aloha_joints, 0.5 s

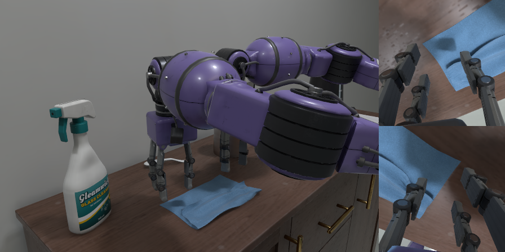R joints 148 16 -84 57 -72 92 54, 605 252 64, -1 0 -100, 32 -95 -1, 46. L joints 138 99 -91 88 104 -94 -3, 620 434 62, -1 0 -100, -37 -93 0, 56. Torso joints 194. Camera 124 871 419, 68 -67 -32, -71 -71 -2
[2.404, 1.736, -1.588, 1.541, 1.811, -1.646, -0.057, 0.44, 2.576, 0.281, -1.459, 0.994, -1.263, 1.611, 0.943, 0.36, 0.194]

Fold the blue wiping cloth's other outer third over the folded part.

[2.332, 1.686, -1.522, 1.478, 1.801, -1.649, -1.026, 0.31, 2.539, 0.202, -1.406, 0.816, -1.336, 1.657, -0.099, 0.28, 0.194]
